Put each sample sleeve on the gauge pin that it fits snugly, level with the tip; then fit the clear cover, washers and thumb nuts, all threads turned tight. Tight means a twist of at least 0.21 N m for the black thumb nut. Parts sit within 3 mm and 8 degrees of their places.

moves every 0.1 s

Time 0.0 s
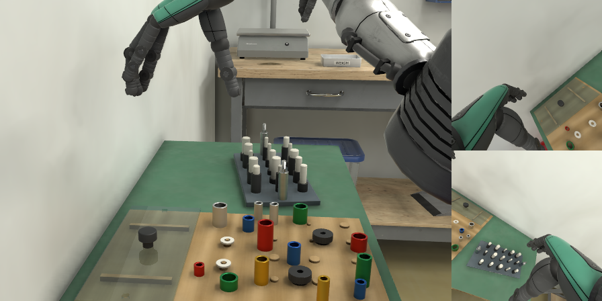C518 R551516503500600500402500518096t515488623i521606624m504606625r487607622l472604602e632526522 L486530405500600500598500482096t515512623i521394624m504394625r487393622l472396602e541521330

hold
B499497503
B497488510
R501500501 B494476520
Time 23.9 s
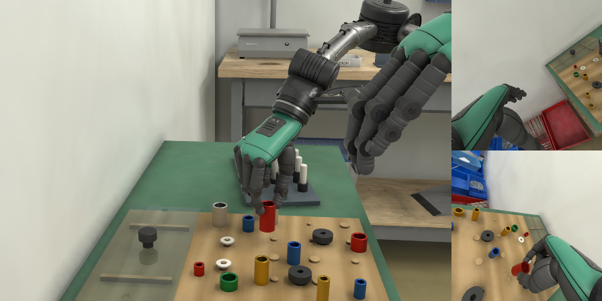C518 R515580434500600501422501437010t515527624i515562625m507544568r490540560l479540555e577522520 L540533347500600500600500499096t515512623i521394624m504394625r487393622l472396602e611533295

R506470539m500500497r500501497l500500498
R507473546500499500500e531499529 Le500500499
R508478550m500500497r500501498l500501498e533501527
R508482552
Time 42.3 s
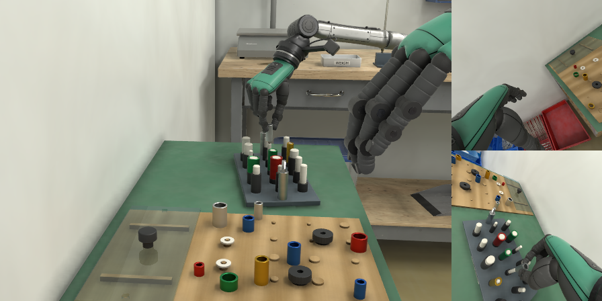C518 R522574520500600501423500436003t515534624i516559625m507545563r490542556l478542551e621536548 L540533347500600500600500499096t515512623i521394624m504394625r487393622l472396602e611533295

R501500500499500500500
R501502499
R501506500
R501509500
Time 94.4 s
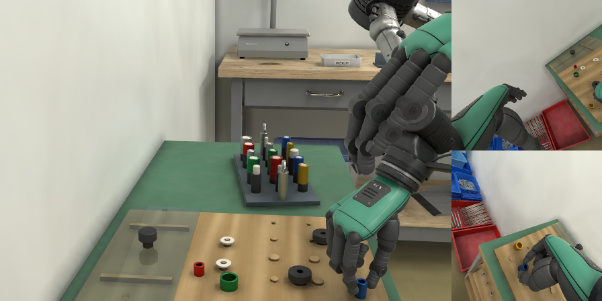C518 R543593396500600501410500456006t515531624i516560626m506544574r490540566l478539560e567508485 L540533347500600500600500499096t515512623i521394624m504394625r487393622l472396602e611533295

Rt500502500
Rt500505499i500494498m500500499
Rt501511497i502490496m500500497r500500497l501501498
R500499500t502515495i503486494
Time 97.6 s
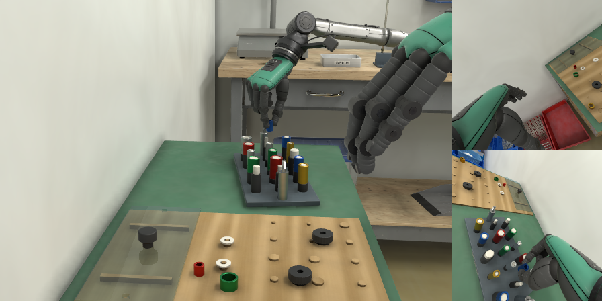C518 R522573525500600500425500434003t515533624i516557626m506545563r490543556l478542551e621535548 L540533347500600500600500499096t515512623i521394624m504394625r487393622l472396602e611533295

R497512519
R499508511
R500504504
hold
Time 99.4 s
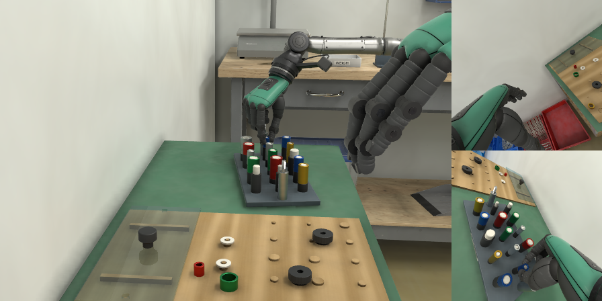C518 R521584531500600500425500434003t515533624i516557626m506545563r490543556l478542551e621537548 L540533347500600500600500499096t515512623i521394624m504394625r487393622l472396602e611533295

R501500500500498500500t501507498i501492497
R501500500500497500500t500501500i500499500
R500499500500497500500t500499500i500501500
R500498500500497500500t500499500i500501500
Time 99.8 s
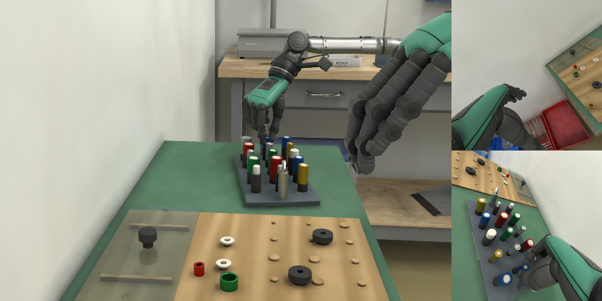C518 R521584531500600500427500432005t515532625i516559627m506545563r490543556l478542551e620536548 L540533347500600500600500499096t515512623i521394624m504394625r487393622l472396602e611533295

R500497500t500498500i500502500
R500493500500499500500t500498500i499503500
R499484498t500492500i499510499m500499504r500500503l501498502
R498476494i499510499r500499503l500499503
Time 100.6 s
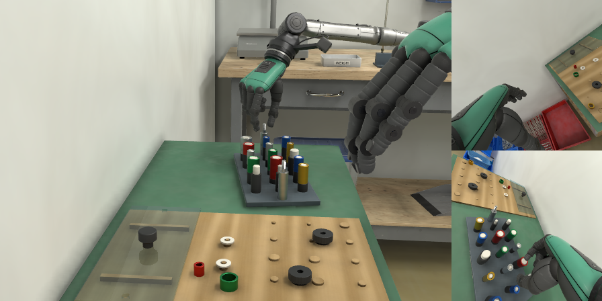C518 R518573520500600500431500428018t515524625i515570625m507543571r490541562l478540556e615533547 L540533347500600500600500499096t515512623i521394624m504394625r487393622l472396602e611533295

R485502446500494500500m500500502r500500502e477488493
R485505445500494500500m500500502r500500502e475487491
R486507446500494501500m500500502r500500502l501500502e473489489
R486509446500493500500e471492487
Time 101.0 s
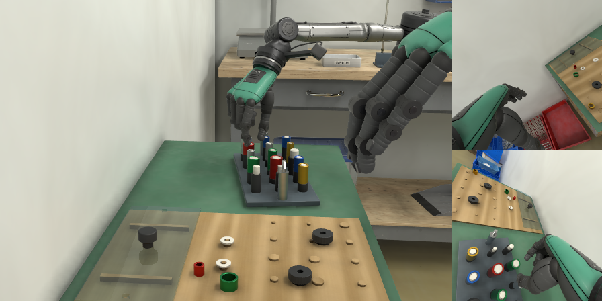C518 R512575496500600501438501422018t515524625i515570625m507543573r490541564l478540558e604528542 L540533347500600500600500499096t515512623i521394624m504394625r487393622l472396602e612533295

R485508447500493500500r500500502e469492484
R485508447500493500500r500499501l500499501e467491480
R486507446499492501500e468492478
R486507446499492501500e467496475
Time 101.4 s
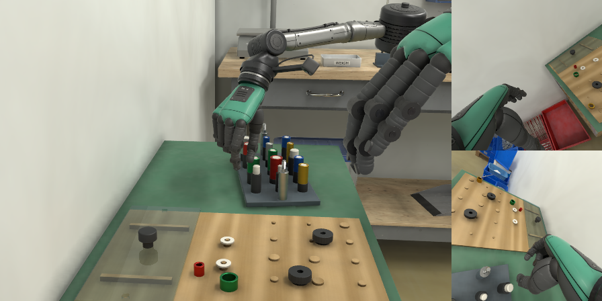C518 R507578476501600501446501416017t515524625i515570625m507543574r490540566l479539560e590524534 L540533347500600500600500499096t515512623i521394624m504394625r487393622l472396602e611533295

R486508447500493500500e467498472
R485508447500493500500e468499469
R485507447500492501500e469500466
R485507446500493501500e470504463
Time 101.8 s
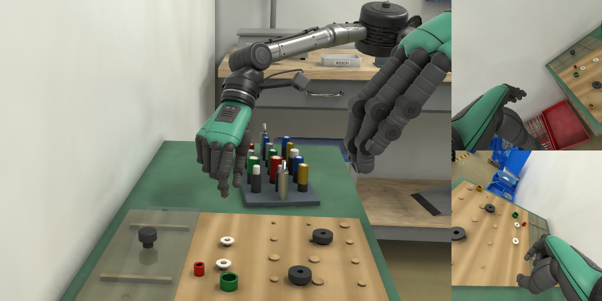C518 R500582450501600501457501410017t515524625i515570625m507543574r490540566l478539560e576524520 L540533347500600500600500499096t515512623i521394624m504394625r487393622l472396602e611533295

R485508447500493501500e472505460
R485508447500494501500e474506457
R486509448500494500500e478508455
R486509450500495500500
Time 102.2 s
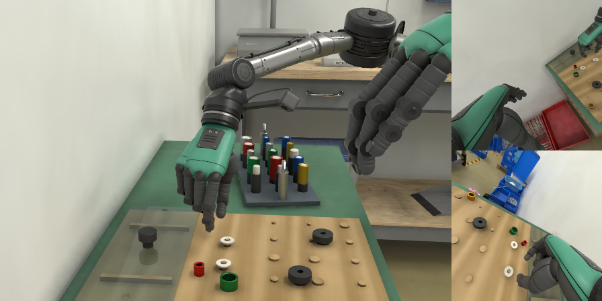C518 R494586426501600502466502406017t515524625i515570625m507543574r490540566l478539560e565527501 L540533347500600499600500499096t515512623i521394624m504394625r487393622l472396602e611533295

R487506457500496501500
R491508466500497501500
R494506477
R496505487
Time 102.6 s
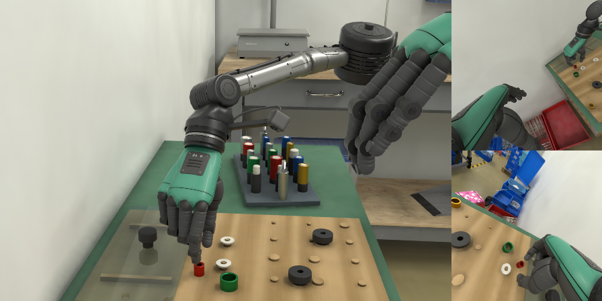C518 R490589411501600502471502404017t515524625i515570625m507543574r490540566l478539560e560532485 L540533347500600500600500499096t515512623i521394624m504394625r487393622l472396602e611533295

R498502495
hold
hold
R501505500t500504500i500498500
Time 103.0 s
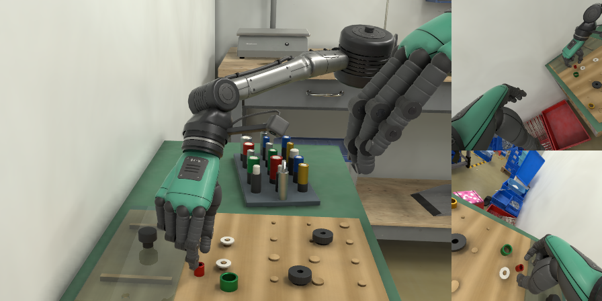C518 R490590409500600501470501404017t515524625i515570625m507543574r490540566l478539560e560532484 L540533347500600500600500499096t515512623i521394624m504394625r487393622l472396602e611533295

R501510500499499500500t500506500i500495500
R501510500t500506500
R500507500t500505500i500495500
Rt500505500i500495500
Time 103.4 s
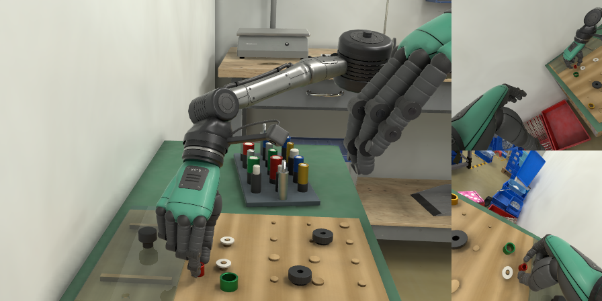C518 R490594409500600500471500404009t515530625i515565625m507543574r490540566l478539560e560535484 L540533347500600500600500499096t515512623i521394624m504394625r487393622l472396602e611533295

Rt500505500i500495500
Rt500505500i501495500
Ri501495500
Rt500505498i501495498
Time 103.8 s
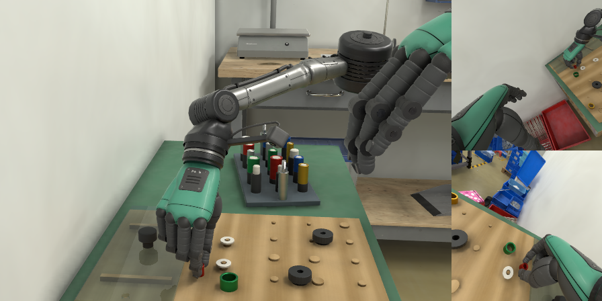C518 R490594409500600500471500404003t515534625i516561626m507543574r490540566l478539560e560535484 L540533347500600500600500499096t515512623i521394624m504394625r487393622l472396602e611533295

Rt501510496i501490496m500500497r500500497l501501498
Rt501515494i502486494
R500497500i502487496m500500497r500500497l501501497
R501494502m500500497r500500497
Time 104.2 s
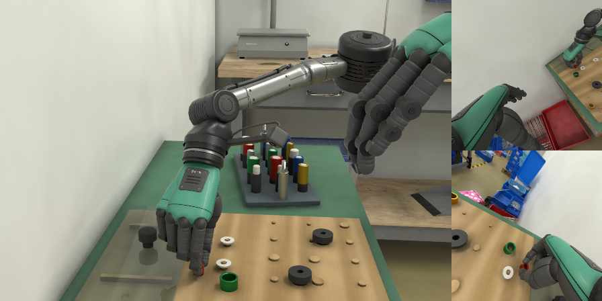C518 R490594409500600501471501404001t515535624i516560625m507543571r490540563l479540558e560535484 L540533347500600500600500499096t515512623i521394624m504394625r487393622l472396602e611533295

R506489512500502500500m500500497r500500497l501500498e504488517
R511486524500504500500t502512496i502486495m500500497r500500497l500500498e508481531
R517484536500506500500t502508498i501490497m500500497r500500497l500500498e514479544
R522484544500508500500t502509497i502489496m500500497l500500498e521477551
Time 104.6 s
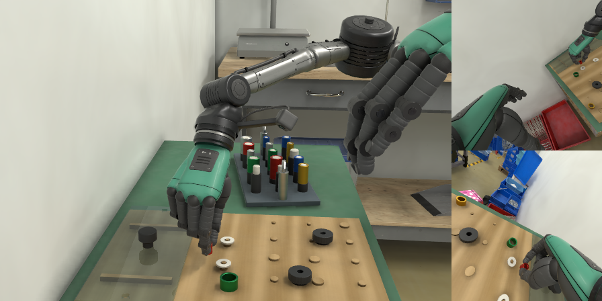C518 R494588418500600501466501406001t515536624i516560625m507544568r490540560l479540555e563528496 L540533347500600500600500499096t515512623i521394624m504394625r487393622l472396602e611533295

R524484548500510500500t502511497i502488496m500500497r500501497l500501498
R525484549500511499500t502513496i502487495m500500497l500501498
R525484549500512499500l500501498e534484546
R525484549500512499500m500501498r500501499e537486541
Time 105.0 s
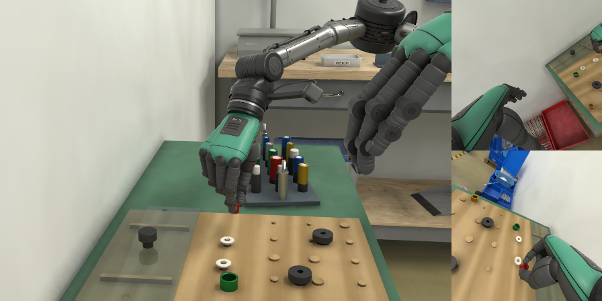C518 R503583437500600501453500412001t515535624i516559625m507544564r490541557l478541552e575520517 L540533347500600500600500499096t515512623i521394624m504394625r487393622l472396602e611533295

R524484549500512500500l500501499e539489538
R524485550500512499500e541496536
R523484550500512499500r500501499e542501533
R524487550501512499500e543507530
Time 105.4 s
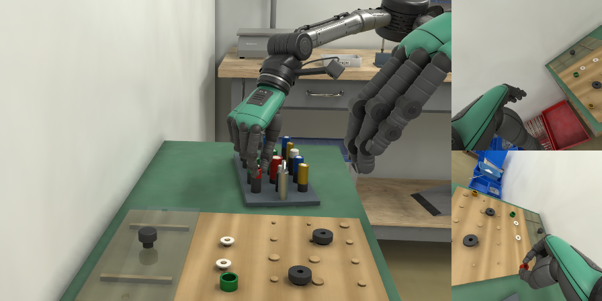C518 R514575461500600500436500423002t515535624i516559625m507545563r490542556l478542551e593518534 L540533347500600500600500499096t515512623i521394624m504394625r487393622l472396602e611533295

R523490549501511499500e542517528
R522494548501509499500e541524525
R519503540501507499500
R514511529501504500500
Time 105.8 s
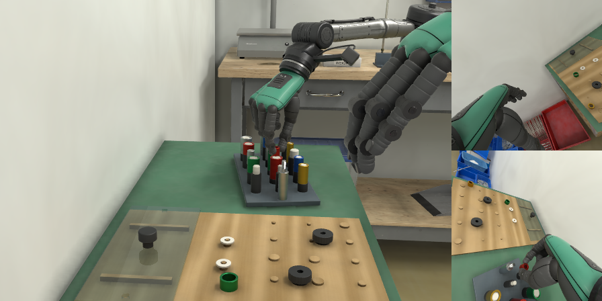C518 R523573480500600500426500432002t515535624i516559625m507545563r490542556l478542551e610527544 L540532347500600500600500499096t515512623i521394624m504394625r487393622l472396602e611533295

R507513516501502500500
R502512506t501509497i501492498r499501500
R500507501t501506499i501496499
Rm500500501r500500501
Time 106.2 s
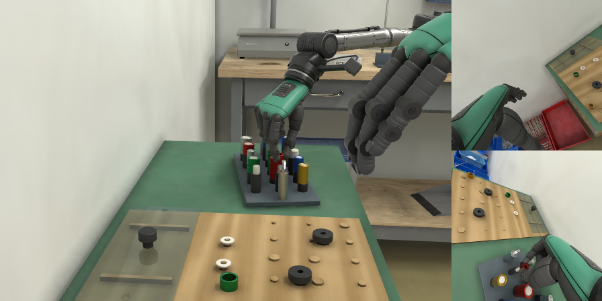C518 R525578485500600501425501434002t515535624i516560625m507545563r490543556l478542551e613530546 L540533347500600500600500499096t515512623i521394624m504394625r487393622l472396602e611533295

Ri501494498l501499501
Rm500500502r500500501
hold
R500501500500500499500
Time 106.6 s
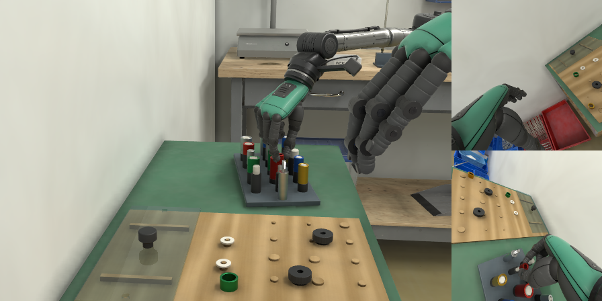C518 R525578485500600501425501434003t515535625i516560625m507545564r490542557l478541552e613530546 L540533347500600500600500499096t515512623i521394624m504394625r487393622l472396602e611533295

R501503501499500499500
R501506501
R501509500
R501511500
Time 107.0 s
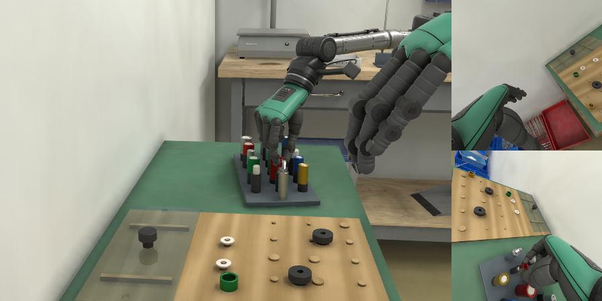C518 R525581485501600500425501434003t515535625i516560625m507545565r490542557l479541552e613531546 L540533347500600500600500499096t515512623i521394624m504394625r487393622l472396602e611533295

R500511500
R500507500
hold
hold
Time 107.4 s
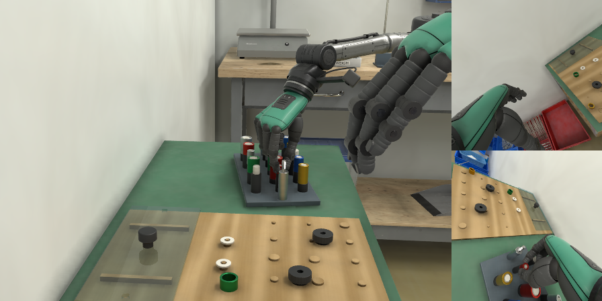C518 R525584485501600500425501434002t516535625i516560625m507545565r490542557l479541552e613531546 L540533347500600500600500499096t515512623i521394624m504394625r487393622l472396602e611533295

R500500500500502500500t500503499i500497499
R500499500500503500500t500499500i500499500
R500499500500503500500i500501500
R500498500500503500500t500498500i500502500
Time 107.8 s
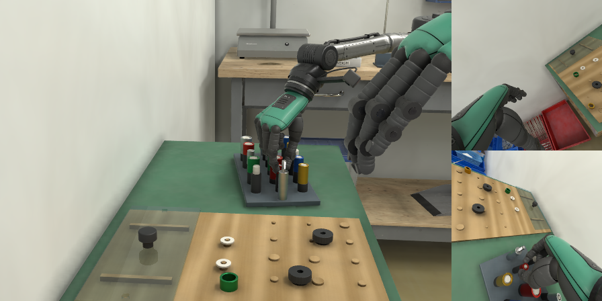C518 R525584485501600500423501437005t516533625i516562625m507545565r490542557l479541552e613531546 L540533347500600500600500499096t515512623i521394624m504394625r487393622l472396602e611533295

R500497500t500498500i500502500
R500493500t500497500i500503500
R500485498t500491500i500508500m500499503r500498502l500499502
R498477495t500487500i500512500m500499505r500498504l500499504
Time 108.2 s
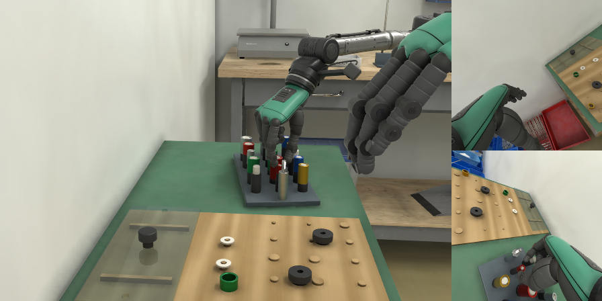C518 R525579484501600500422501438013t515527625i516567625m507544567r490541558l478540553e613531546 L540533347500600500600500499096t515512623i521394624m504394625r487393622l472396602e611533295

R495476484i500509500m499501504r500497504l500499503
R491481472m499500506r500500505
R487489459r500500504l500500502
R485496451e462476478
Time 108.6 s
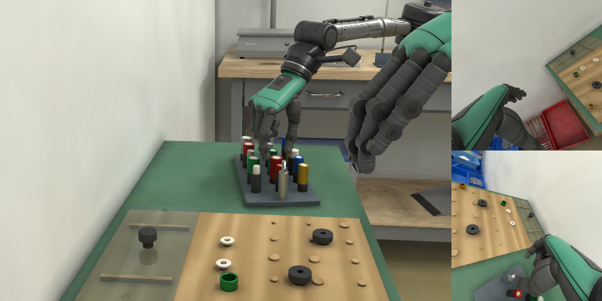C518 R521572471501600500422501437025t515519625i516574625m506544573r490540564l478540557e605524542 L540533347500600500600500499096t515512623i521394624m504394625r487393622l472396602e611533295

R484502447r500500502e461476474
R484505447m500500501l501500502e461479470
R484507447r500500501
R483507447500499501500i499500500
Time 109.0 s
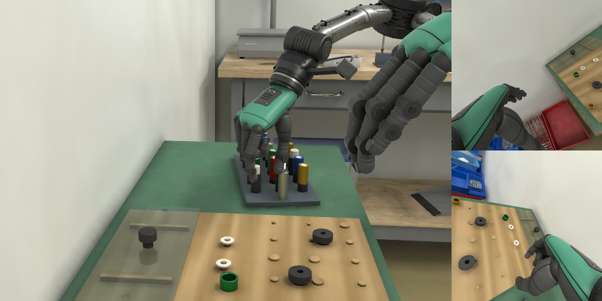C518 R514575448501600501422502437025t515519625i516574625m506544574r490540566l479540559e588515529 L540533347500600500600500499096t515512623i521394624m504394625r487393622l472396602e611533295

R483508447
R483509447l500499501e467493458
R484510448e470494455
R484512448e472500454
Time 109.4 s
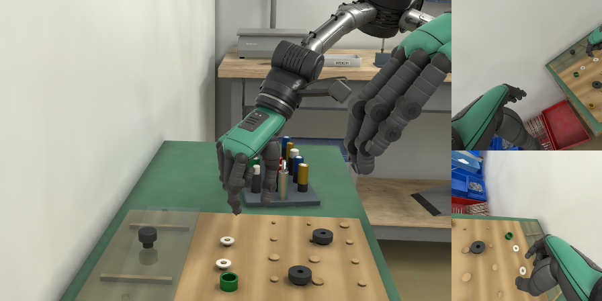C518 R507579425501600501422502437025t515519625i515575625m506544574r490540566l479539560e574513511 L540533347500600499600500499096t515512623i521394624m504394625r487393622l472396602e611533295

R484515450e475507456
R485517453e479508457
R487519461500500501500
R489517470
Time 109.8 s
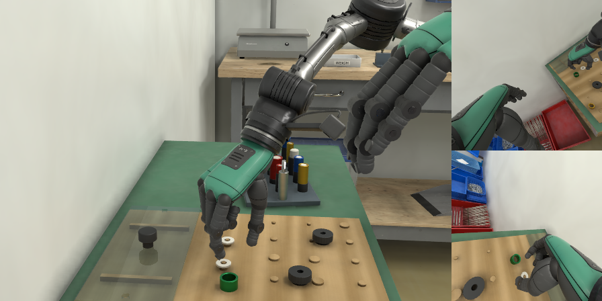C518 R502586406501600502423502437025t515519625i515575625m506544574r490540566l478539560e565516492 L540533347500600500600500499096t515512623i521394624m504394625r487393622l472396602e611533295

R494514481
R496509490
R498504496
hold
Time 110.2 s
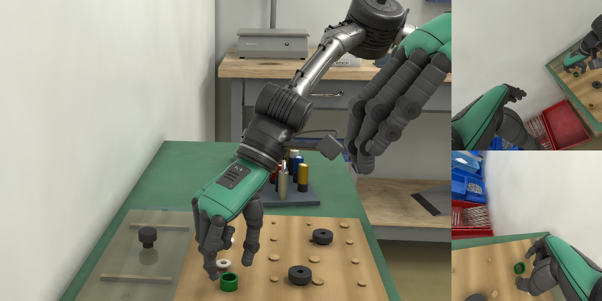C518 R500590401501600501422501437025t515519625i515575625m506544574r490540566l478539560e563519486 L540533347500600500600500499096t515512623i521394624m504394625r487393622l472396602e611533295

hold
hold
R500506500t500506500i500495500
R499511500
R499511500t500506500i500495500
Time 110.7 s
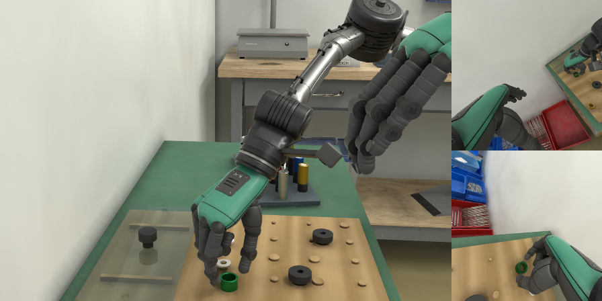C518 R500592401500600501422501437019t515524625i515571625m506544574r490540566l478539560e562520486 L540533347500600500600500499096t515512623i521394624m504394625r487393622l472396602e611533295

R500508500t500506500i500495500
Rt500505500i500495500
R501501500t500505500i500495500
Rt499505500i500495500
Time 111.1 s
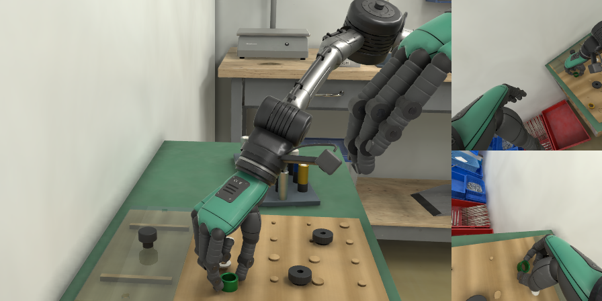C518 R500594401500600501422501437012t516529625i515567626m506544574r490540566l478539560e562522486 L540533347500600500600500499096t515512623i521394624m504394625r487393622l472396602e611533295

Rt500502499i500498499
Rt500506498i501493498m500500499r500500499l500501499
Rt501512496i501488496m500500497r500500497l501500497
Rt502515495i502486496l501501497
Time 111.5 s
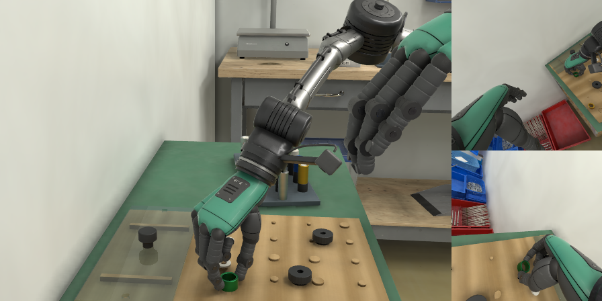C518 R500594401500600501422501437009t515530624i515565625m506544572r490540564l479539558e562522486 L540533347500600500600500499096t515512623i521394624m504394625r487393622l472396602e611533295

R500496500m500500497r500500497
R501493502t501514496m500500497r500500497l501501498
R504489512m500500497l500500498e505489511
R508487523i502486496m500500497r500500497l500500498
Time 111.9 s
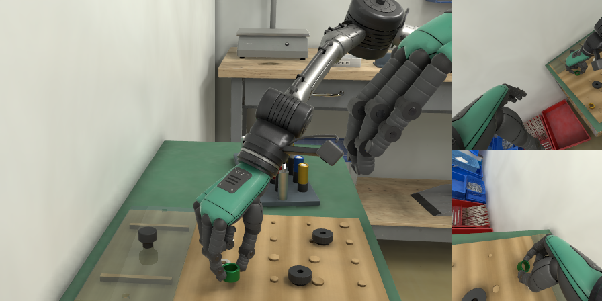C518 R501591405500600501422501437009t515531624i515565625m506544569r490540561l479540555e563519488 L540533347500600500600500499096t515512623i521394624m504394625r487393622l472396602e611533295

R512485535
R515484544m500500497r500501497l500501498
R516483549e522490545
R517484549m500500497r500501498l500501498e526490544
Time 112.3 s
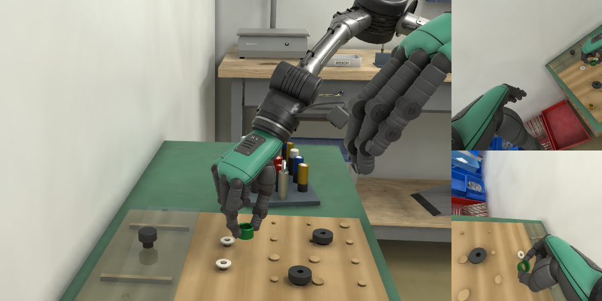C518 R507584423499600501422500437009t515531624i515565625m506544566r490541558l478541553e570515505 L540533347500600500600500499096t515512623i521394624m504394625r487393622l472396602e611533295

R517485549500501499500
R517484549m500501498r500501499l500501498
R517484550
R517484550e536504538
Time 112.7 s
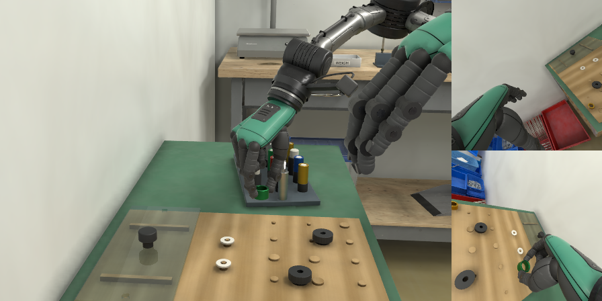C518 R514578445500600501422500438009t515531624i515565625m506545563r490542557l478542551e583514523 L540533347500600500600500499096t515512623i521394624m504394625r487393622l472396602e611533295

R517485550t502513496r499501499e537506534
R517484549500501500500
R517485550
R516486550
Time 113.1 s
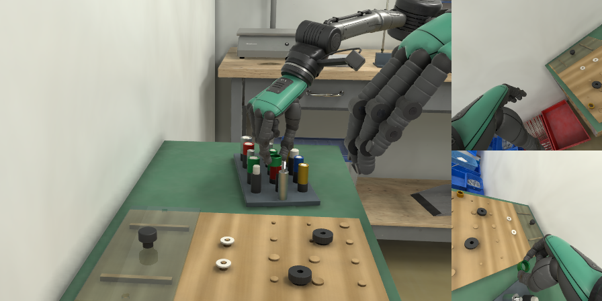C518 R521571466499600500421499438009t516530624i515565625m506545563r490542556l478542551e599519538 L540533347500600500600500499096t515512623i521394624m504394625r487393622l472396602e612533295

R516488551501500499500
R517491552
R517497551501501499500
R517502551
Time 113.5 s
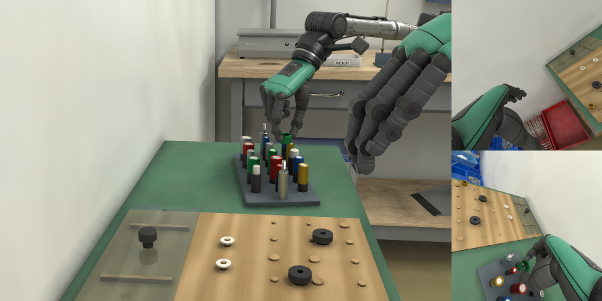C518 R528569487499600500421500439009t516530624i515565625m506545563r490542556l478542551e615530546 L540533347500600500600500499096t515512623i521394624m504394625r487393622l472396602e612533295

R516509549
R515515545
R512518536
R509517527
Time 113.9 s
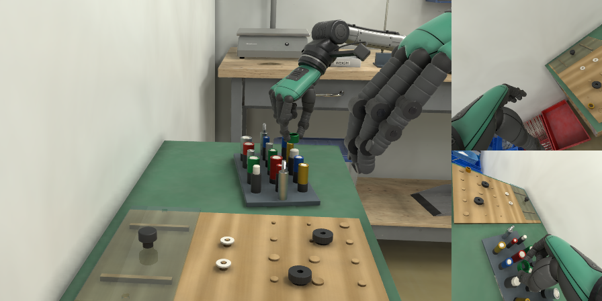C518 R533575505500600500421500439009t516530624i515565625m506545563r490542556l478542551e628539549 L540533347500600500600500499096t515512623i521394624m504394625r487393622l472396602e612533295

R506513518e511511499
R504509511e507509499
R501504505
hold
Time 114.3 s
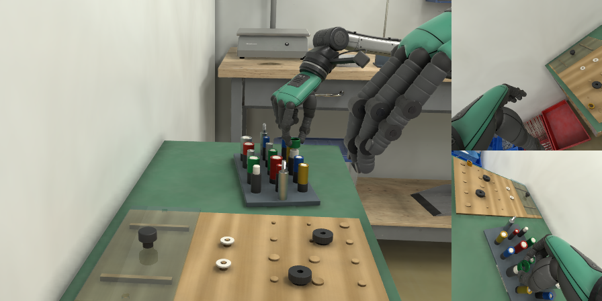C518 R534578509500600501421500439009t516530624i515565625m506545563r490542556l478542551e632543549 L540532347500600500600500499096t515512623i521394624m504394625r487393622l472396602e611533295

hold
R501501500500500498500
R501503501
R500507501500500498500
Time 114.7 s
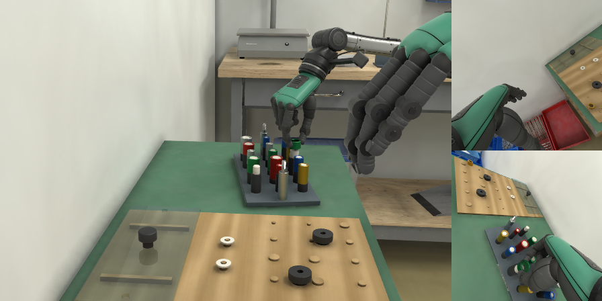C518 R535579509502600501421502439009t516530624i515565625m506545563r490542556l478542551e631543549 L540533347500600500600500499096t515512623i521394624m504394625r487393622l472396602e611533295

R500509500
R500511499
R501511500
R501507500
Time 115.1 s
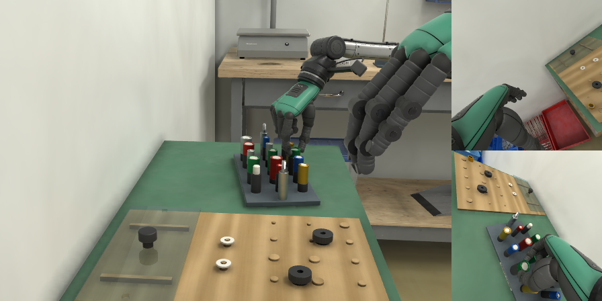C518 R535584509503600501421503439009t516531624i515565625m506545563r490542556l478542551e631543549 L540533347500600500600500499096t515512623i521394624m504394625r487393622l472396602e611533295

hold
hold
hold
R500500500500499500500t500507498i501493498
R500499500500498500500t500501500i500499500
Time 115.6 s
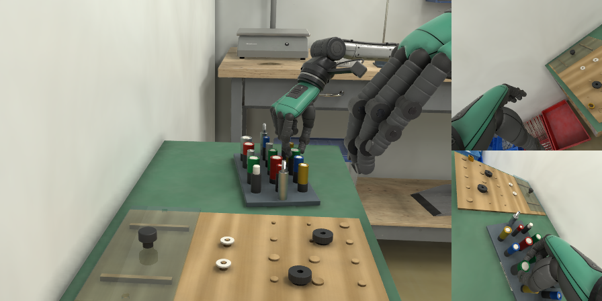C518 R535584509503600501421503439009t516531624i515565625m506545563r490542556l478542551e631543549 L540533347500600500600500499096t515512623i521394624m504394625r487393622l472396602e611533295

R500499500500497500500t500499500i500501500
R500499500500497500500t500498500i500502500
R500497500500498500500t500498500i500502500
R500494500t500498500i500502500
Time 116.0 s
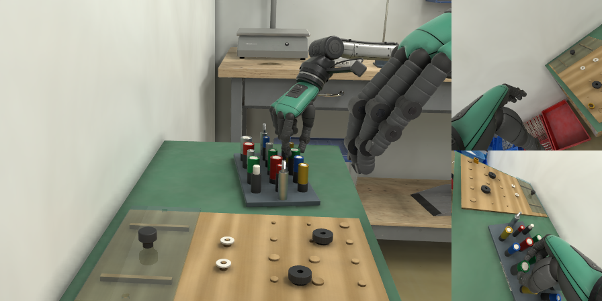C518 R535584509503600501424503436013t516528624i515567625m506545563r490542556l478542551e630542549 L540533347500600500600500499096t515512623i521394624m504394625r487393622l472396602e611533295

R500488496t500495500i500504500m500499504r500500503l500499503
R500484490500499500500t500495500m500499507r500499504
R500485476500497500500t500496500m500498507r501497504l501498506
R501490462500495500500m500500506r500499505l500499504
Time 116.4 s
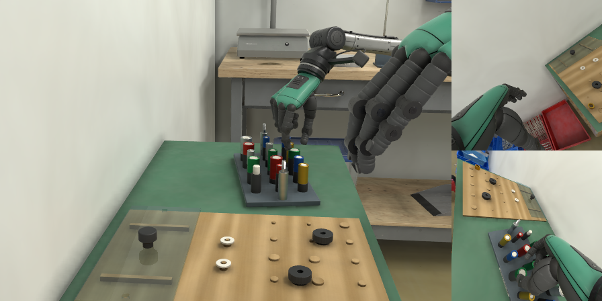C518 R535578504503600501425502434019t515523624i515571625m506543569r490541560l478540554e628540549 L540533347500600500600500499096t515512623i521394624m504394625r487393622l472396602e611533295

R501495451500494500500t500499500m500500502r500499505l500500503
R501498446500493501500m500500502r500501503l500500502
R501500445500492501500m500500502r500500502
R501501445499491500500r500500502
